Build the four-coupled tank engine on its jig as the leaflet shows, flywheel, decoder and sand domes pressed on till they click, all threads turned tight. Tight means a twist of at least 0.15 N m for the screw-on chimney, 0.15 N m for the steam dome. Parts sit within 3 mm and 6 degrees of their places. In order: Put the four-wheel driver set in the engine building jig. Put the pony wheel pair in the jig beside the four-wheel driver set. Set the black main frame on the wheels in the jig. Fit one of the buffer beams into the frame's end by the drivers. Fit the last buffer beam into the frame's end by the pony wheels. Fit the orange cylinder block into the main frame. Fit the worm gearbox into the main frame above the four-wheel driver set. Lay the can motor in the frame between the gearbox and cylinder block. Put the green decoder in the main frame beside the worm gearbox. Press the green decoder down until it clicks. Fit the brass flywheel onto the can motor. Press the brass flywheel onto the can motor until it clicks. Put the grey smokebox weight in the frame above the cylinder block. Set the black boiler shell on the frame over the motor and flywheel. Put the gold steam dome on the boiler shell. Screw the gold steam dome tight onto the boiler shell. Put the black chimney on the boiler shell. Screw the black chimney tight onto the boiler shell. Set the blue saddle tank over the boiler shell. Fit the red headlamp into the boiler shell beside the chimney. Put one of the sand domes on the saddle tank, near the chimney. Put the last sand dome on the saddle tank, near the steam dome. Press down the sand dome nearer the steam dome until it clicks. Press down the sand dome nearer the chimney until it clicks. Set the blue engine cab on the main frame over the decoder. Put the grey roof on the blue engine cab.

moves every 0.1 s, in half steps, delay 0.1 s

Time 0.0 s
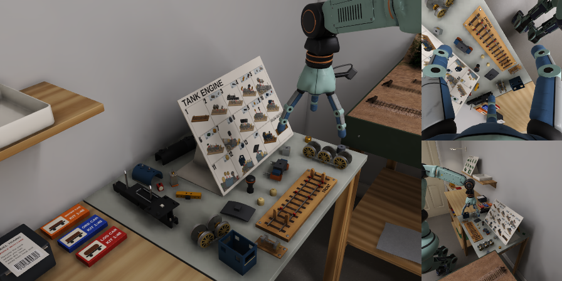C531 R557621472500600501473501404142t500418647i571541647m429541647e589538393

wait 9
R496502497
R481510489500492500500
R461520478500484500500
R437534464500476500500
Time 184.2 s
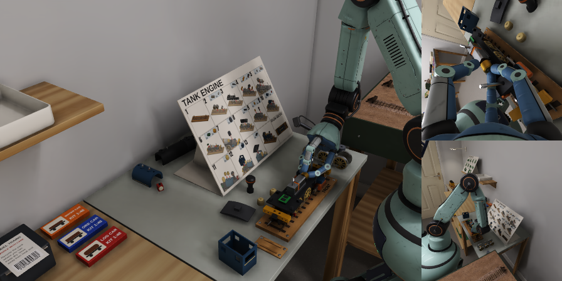C531 R559664476449558436535582546016t500467647i508502647m494503645e590544491

R500496498i497504499m498503503
R514484516i496506500m496504505
R531472537i499503500m497504504
R543466553502498500500i501500500m501500500
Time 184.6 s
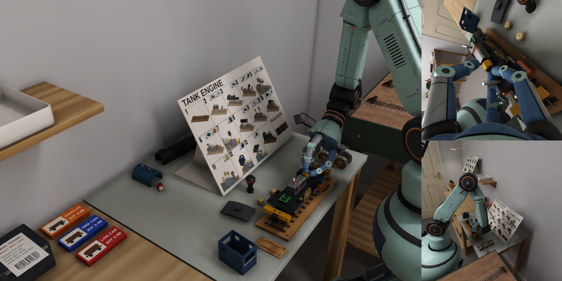C531 R562660480449558436535582545020t500467647i506507647m490506650e593542491

R534476542504496503500i501497500m503498498
R513490518i499496499m504496495
R502500502502500500500i500498500m502498498
R498502500
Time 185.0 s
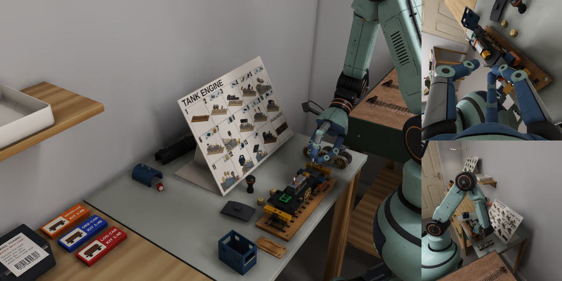C531 R567657486449558437534581548017t500467647i507503647m493504647e597541491

R500500500
hold
R500486500
R500468500
R502464502508496503500
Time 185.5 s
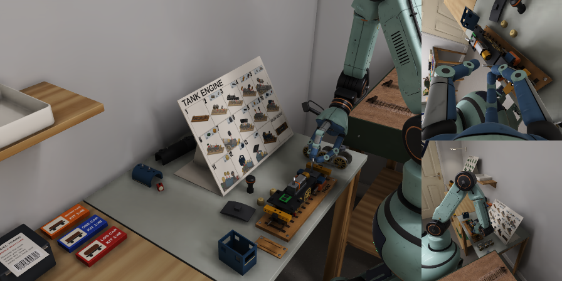C531 R567655486449559437534581548017t500467647i508504647m493504647e598539488

R505472507517488507500
R513484520531476509500
R523496538545464513500
R531508551552456516500
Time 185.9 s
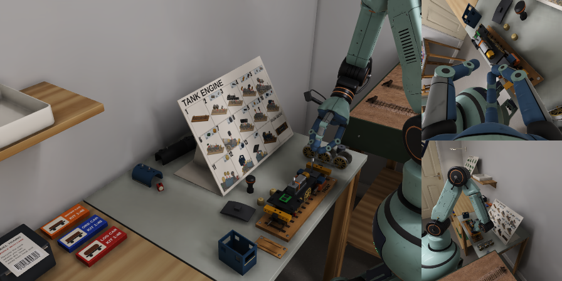C531 R570650490455569443519569570017t500467647i508504647m493504647e600534479

R537520560554452514500
R541528565553448510500
R543534567551444508500
R544536569550442505500
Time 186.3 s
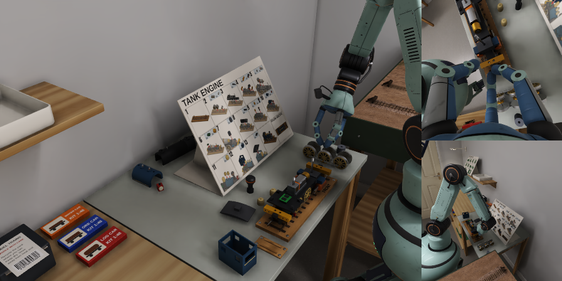C531 R578655503466584457486540590017t500467647i508504647m493504647e601533478

R544536571548440501500
R542532569545438497500
R541528567541438494500
R537526562540436492500
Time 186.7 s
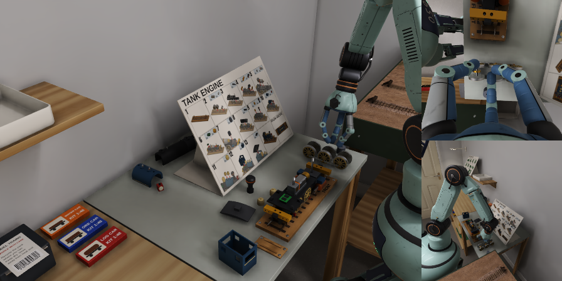C531 R589663521483596479440507579017t500467647i508504647m493504647e601534481

R534526556536436489500
R526524542530442486500
R516524529524452485500
R510524516516466490500
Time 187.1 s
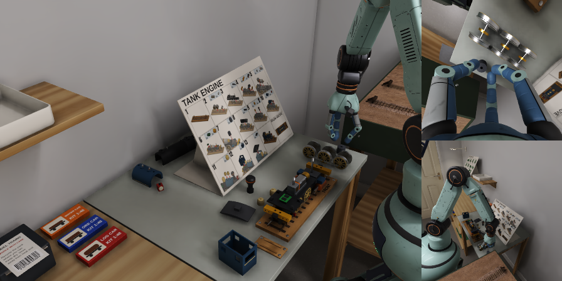C531 R595668530496600495414499551017t500467647i508504647m493504647e600535482

R503524507509484495500
R502516502505494497500
R500506500
hold
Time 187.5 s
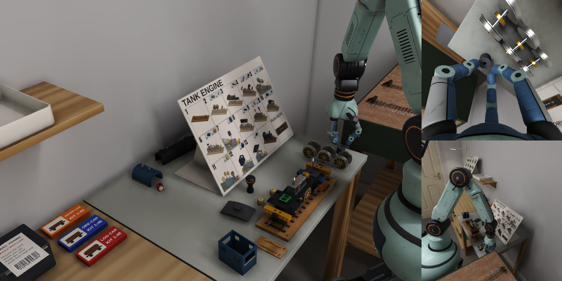C531 R596672532500600501408500540017t500467647i508504647m493504647e599536484

hold
Rt500496500i501501500m499501500
Rt500490500
hold
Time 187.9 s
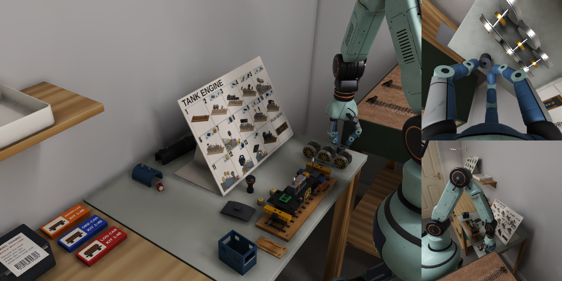C531 R596672532500600501408500540021t500462647i508504647m492504647e599536484

hold
hold
hold
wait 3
R502514500
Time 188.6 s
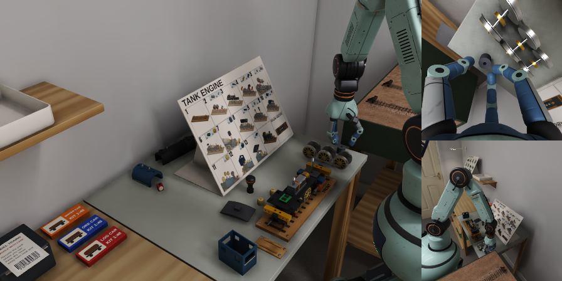C531 R596672532500600501408500540025t500457647i509504647m492505647e599536484

R502528498
R502532498
R500524500
R500514500
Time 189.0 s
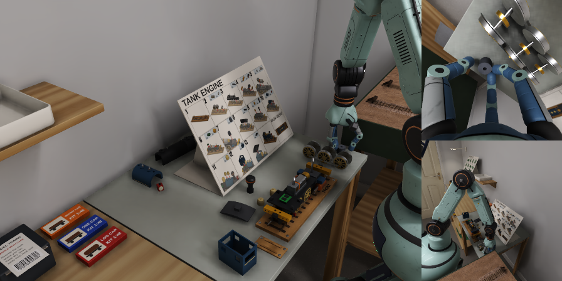C531 R596678532500600501408500540026t500457647i509504647m492505647e597539489

hold
hold
hold
Rt500505501
hold
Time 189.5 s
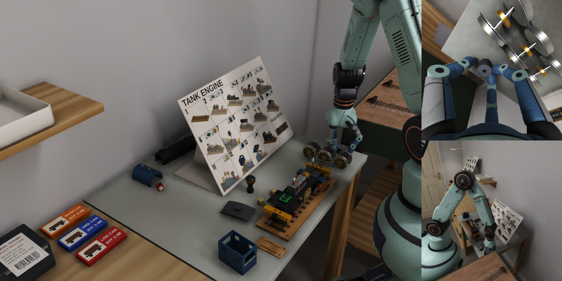C531 R596679532500600501408500540025t500458647i509504647m492505647e597540489

Rt500505501
Rt500506500
Rt500507500
Rt500507500
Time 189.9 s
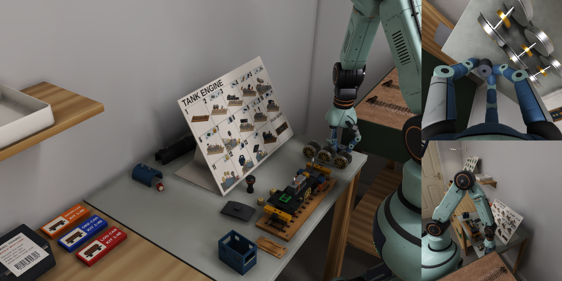C531 R596679532500600501408500540020t500465648i509504647m492505647e597540489

Rt500507500
Rt500507499
Rt500507499i500500499m499500499
Rm498500499
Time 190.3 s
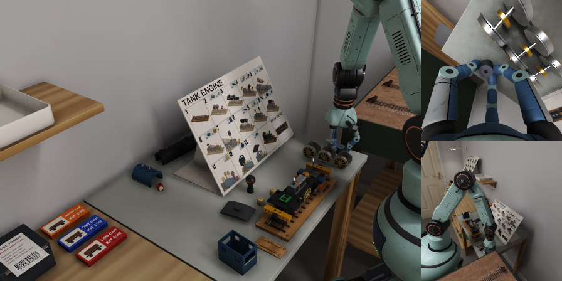C531 R596679532500600501408500540018t500470648i509506647m491506647e597540489

Ri501499499m498499499
Ri500498499m499496499
Ri499496499m501494499
Ri498495499
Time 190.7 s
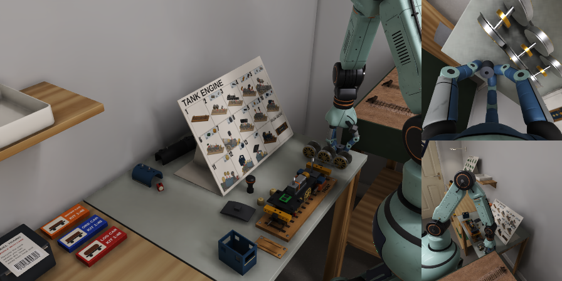C531 R596679532500600501408500540019t500472648i509506646m489506647e597540489

hold
hold
hold
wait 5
R500480500
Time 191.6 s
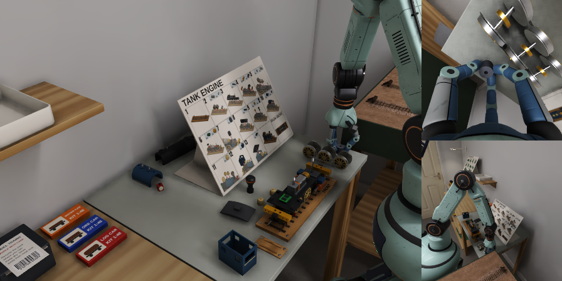C531 R596679532500600501408500540018t500471649i509505647m489505647e597540489

R500460498498502500500
R497448493
R490446486500504500500
R475450466500508500500
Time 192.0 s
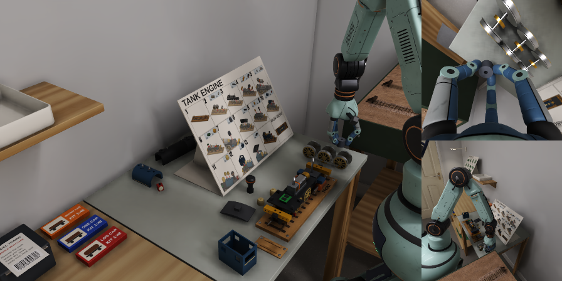C531 R595668530500600500409500541018t500470649i509504647m489505647e599534480

R460456443500512500500
R447462425500512500500
R440466416498512500500
R438464414498510502500
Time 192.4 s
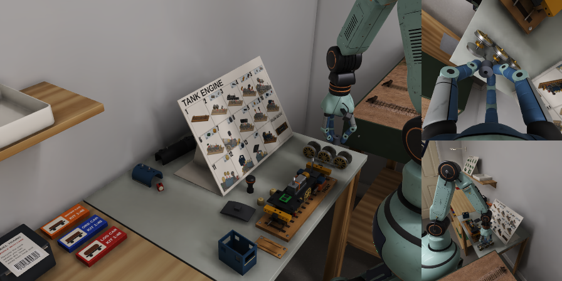C531 R584660515500600501413500549018t500470649i509504647m489505647e600529463

R440456414500510502500
R440450416500510500500
R441450418498510500500
R443454421498510502500
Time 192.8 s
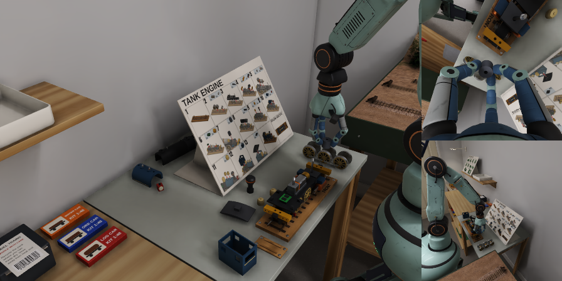C531 R571650497500600501417500556018t500470649i509504647m489505647e608525447

R446462427498510502500
R456480441498510502500
R466498455498508502500
R482514475498506502500
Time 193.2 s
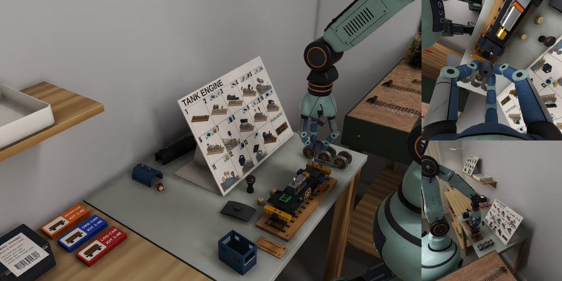C531 R561645483500600501421499562018t500470649i509504647m489505647e613524444

R493520493
R498514500
hold
hold
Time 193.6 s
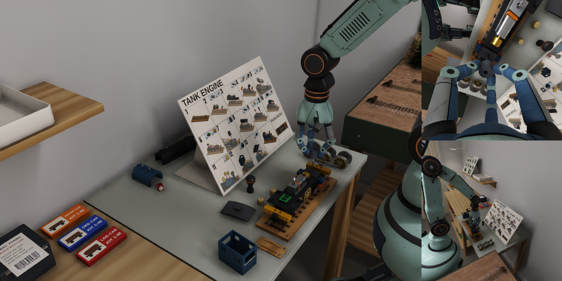C531 R560648482499600500422499563018t500470649i509504647m489505647e611525445

hold
R498502500498500498500
R498504498497504495500
R498508498
R498508500
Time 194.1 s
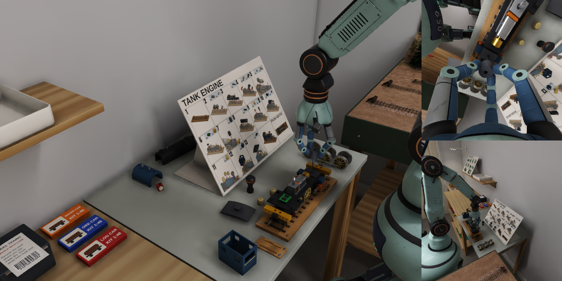C531 R560649482501600499423502564018t500470649i509504647m489505647e609525446

R500510500
R500510500
R500510500
R500510500
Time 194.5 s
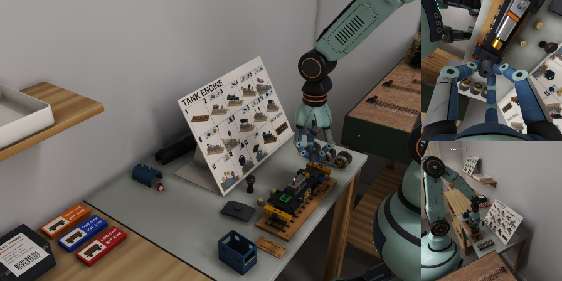C531 R560651482501600499423502564018t500470649i509504647m489505647e608525448

R500510500
R500510500
R500510500
R500510500
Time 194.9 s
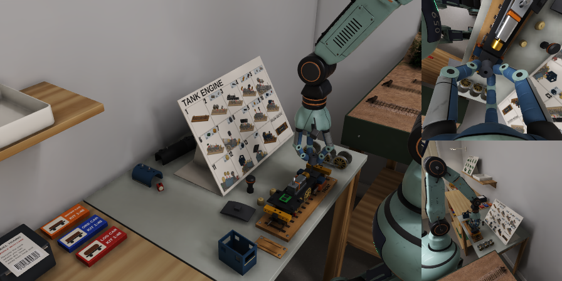C531 R560653482501600499423502564018t500470649i509504647m489505647e606526449

R500510500
R500510500
R500510500
R500510500
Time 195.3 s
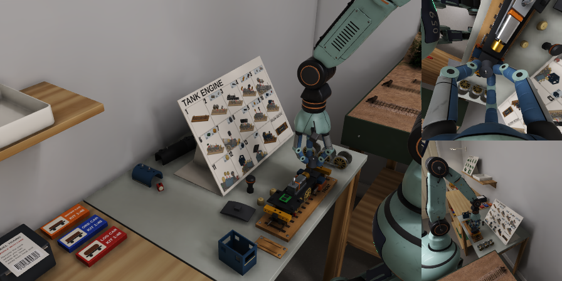C531 R560656482501600499423502564018t500470649i509504647m489505647e604526450

R500510500
R500510500
R500510500
R500510500
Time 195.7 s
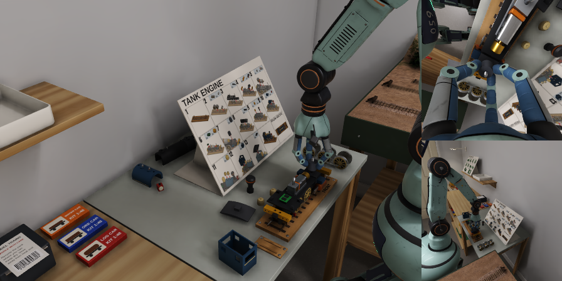C531 R560658482501600499423502564018t500470649i509504647m489505647e602527451

R500510500
R500510500
R500508500
R500506500
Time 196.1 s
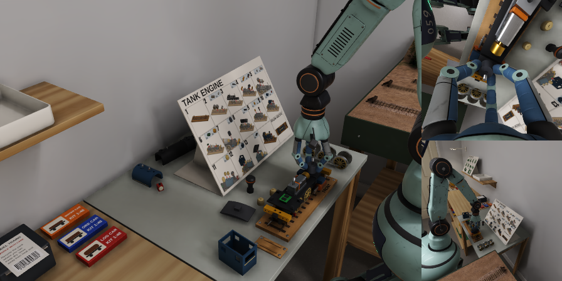C531 R560661482501600499423502564018t500470649i509504647m489505647e600527453

hold
R500502500
hold
hold
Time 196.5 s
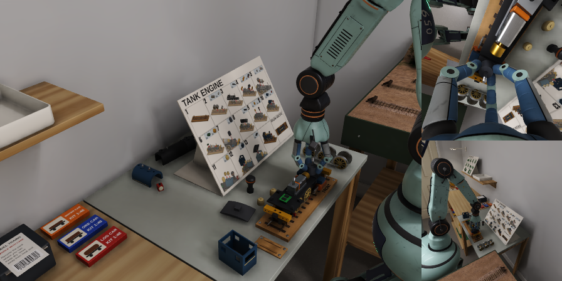C531 R560662482501600499423502564019t500471649i509505647m490506647e599527453

R502502500t500504499i500501500m502500500
Rt500501500i500501500m501500500
R500500500t500499500i501500500m499500500
Rt500496500i503501500m496501500
Rt500494500i505502500m495502500
Rt500487498i520511500m480511499
Rt500487498i523513500m478513499
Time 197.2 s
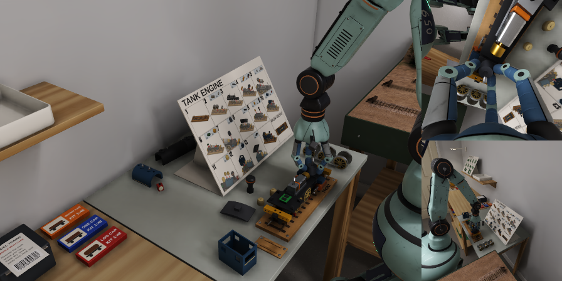C531 R560662482501600499423502564028t500465649i513507647m486508647e599527453

Rt500494498m483511499
Rt500502499
Rm497502500
Rt500503500
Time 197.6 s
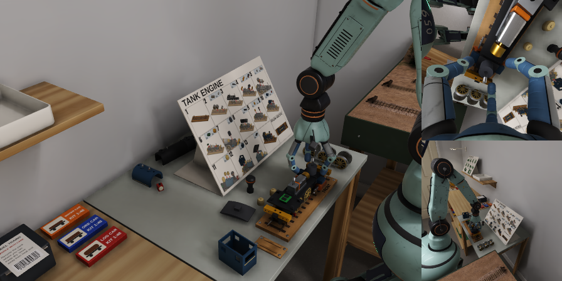C531 R560662482501600499423502564063t500458647i534519647m466520647e599527453

hold
R500498500t500501500
R500486500
R500472500
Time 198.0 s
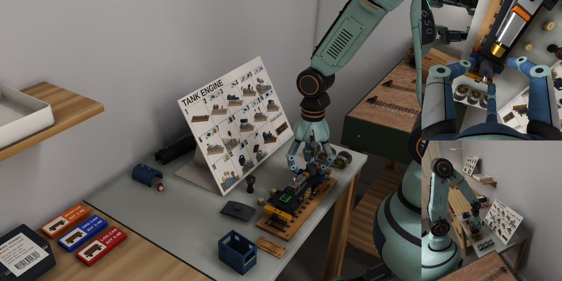C531 R560660482501600499423502564063t500460647i534519647m466520647e600527452

R500468500
R500474500
R500486500
hold
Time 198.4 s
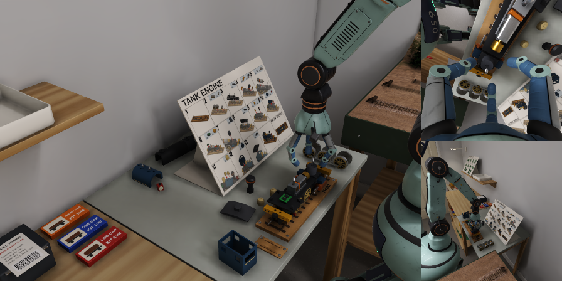C531 R560655482501600499423502564063t500460647i534519647m466520647e605526449

hold
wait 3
Rt500487500i487493500m513493500
hold
Rt500490500
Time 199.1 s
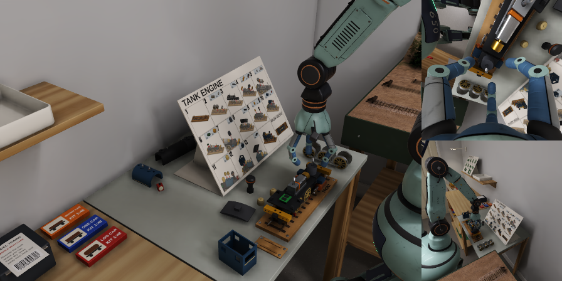C531 R560655482501600499423502564057t500451647i526515647m474515647e605526449

hold
hold
hold
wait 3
R482496497500502500500
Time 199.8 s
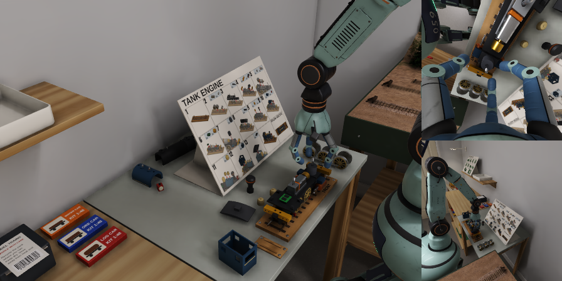C531 R560655482501600499423502564052t500448647i521512647m479513647e605526450

R464492495500506500500
R452490499502508500500
R445492506502508500500
R441496517502508500500
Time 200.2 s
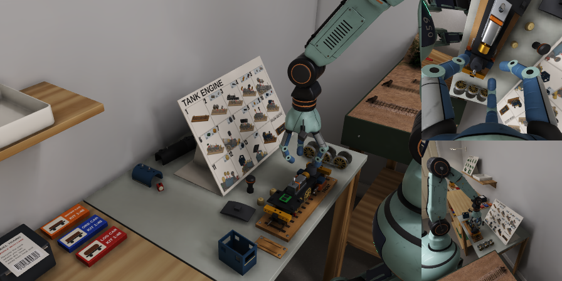C531 R550653482501600500427501568052t500448647i521512647m479513647e601527451

R446502526500508502500
R460506522500506502500
R474508514
R487506506
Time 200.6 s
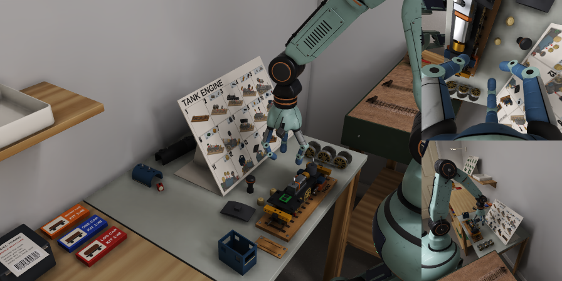C531 R541654487501600500430501571052t500448647i521512647m479513647e593529455

hold
hold
hold
B504500500
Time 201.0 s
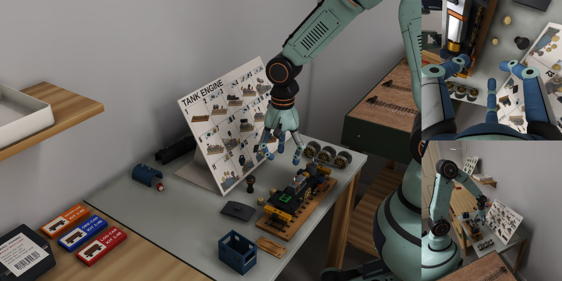C531 R541654487500600500430500571052t500448647i521512647m479513647e593529456

B517499500
B532498500
B543497500
B546497500
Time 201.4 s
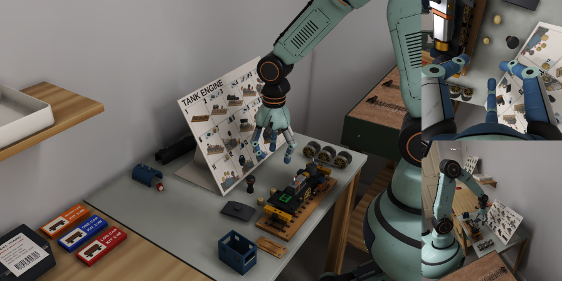C531 R530654491500600500430500571052t500448647i521512647m479513647e582529460

B540498500
B525499500
hold
hold
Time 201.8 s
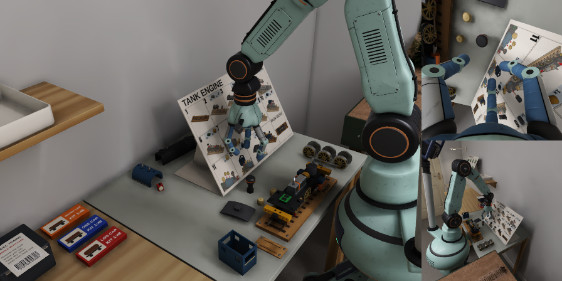C531 R518654495501600500430501571052t500448647i521512647m479513647e570529464

hold
hold
hold
hold
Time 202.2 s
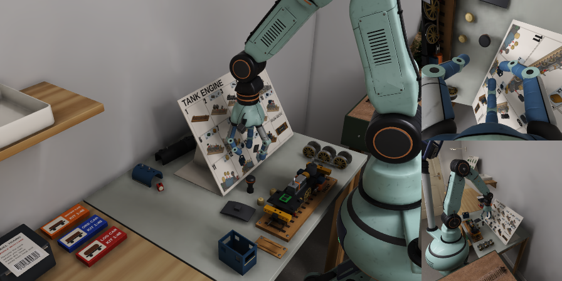C531 R519654494500600500430501571052t500448647i521512647m479513647e571529463

hold
R487482506
R469464516
R452442523
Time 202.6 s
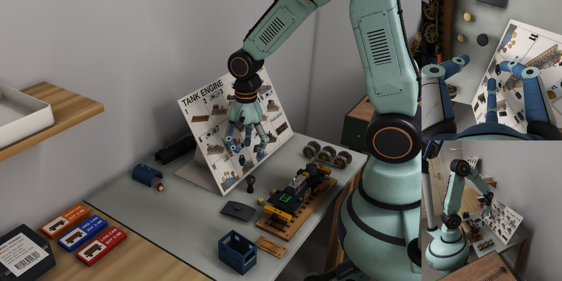C531 R516650496500600500430500571052t500448647i521512647m479513647e571529463

R441424530
R434412533
R434408533
R437404529
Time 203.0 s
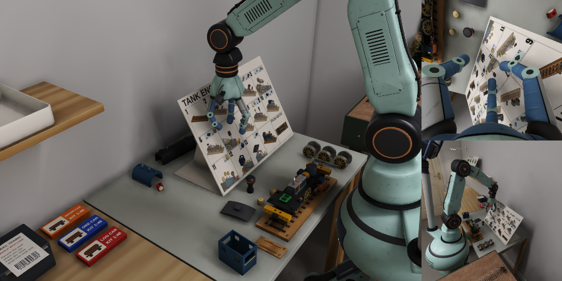C531 R502632503500600500430501571052t500448647i521512647m479513647e569530464

R440400525
R438406525
R433414528
R421438539
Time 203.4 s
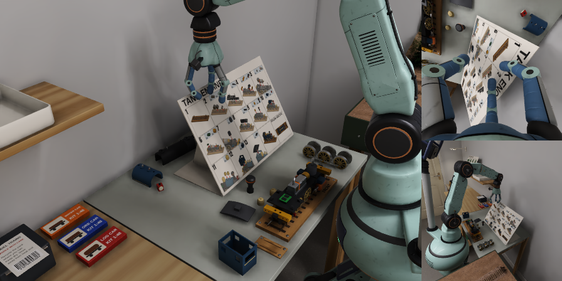C531 R489611508500600500430501571052t500448647i521512647m479513647e563533467

R410464549
R402482558
R400494562
R410510557
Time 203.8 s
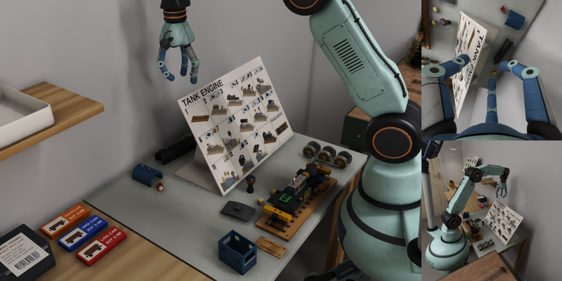C531 R466605522501600499430501571052t500448647i521512647m479513647e544548479

R430526548
R460546535
R484566526502502502500
R500586524
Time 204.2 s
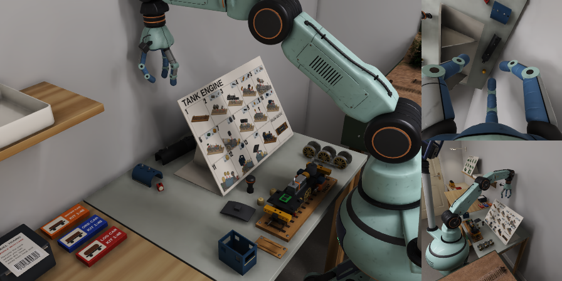C531 R459615528501600500430501572052t500448647i521512647m479513647e534561486

R506606527
R506614527
R506618527
R506616525
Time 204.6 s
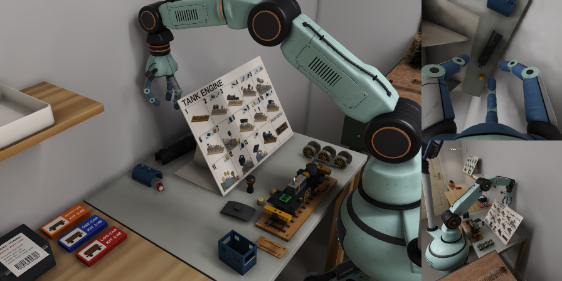C531 R460639534500600500430500572052t500448647i521512647m479513647e533564489

R504614525
R501600520
R500584514
R501562508
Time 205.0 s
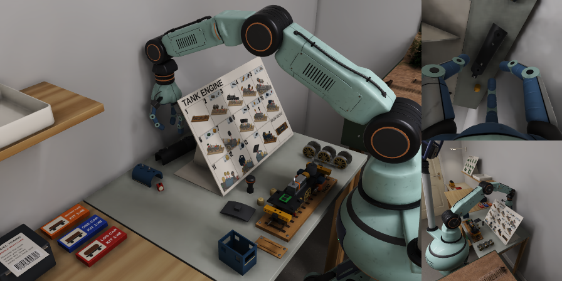C531 R460661539500600500430500572052t500448647i521512647m479513647e529572493

R500540502500500502500
R500518500
hold
R500500500
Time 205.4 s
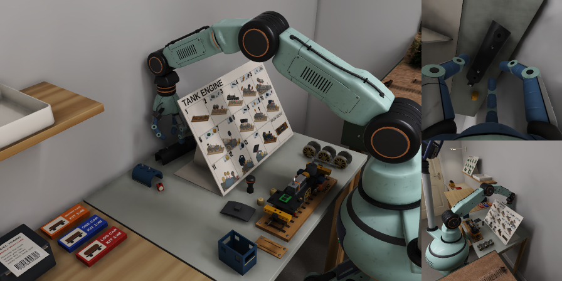C531 R460667539499600500430500572052t500448647i521512647m479513647e529574494

hold
R500502500
R502516500
R502532500
R502544500500502498500
R500548500
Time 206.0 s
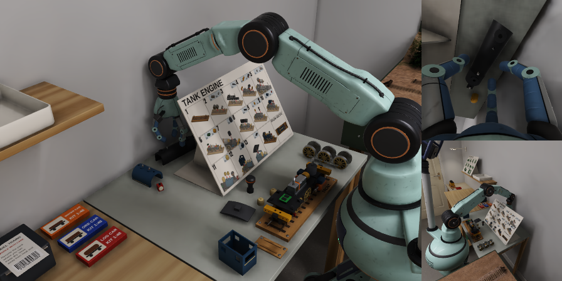C531 R461671539500600500430500572052t500448647i521512647m479513647e528577495

R500540500
R500528500
R500514500
hold
